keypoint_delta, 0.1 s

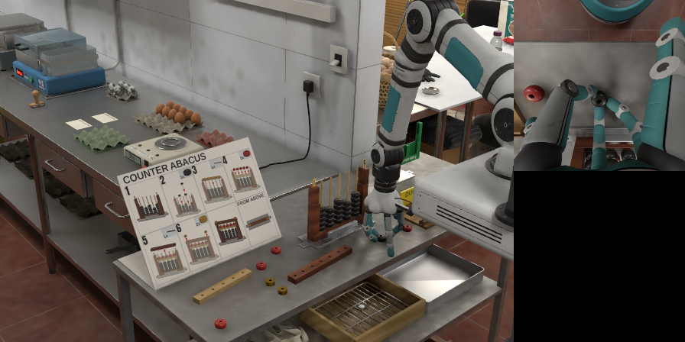R 346 973 1704, 0 100 -1, -97 0 25, 23, tips 0 -20 146, 110 -36 132, 11 16 146, -11 15 146, -110 -35 132. Base. Camera 987, 0 41 91, 100 0 0

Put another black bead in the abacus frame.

R500490501486500502516500496t500508496i494502505m496493496r504495497l506502505
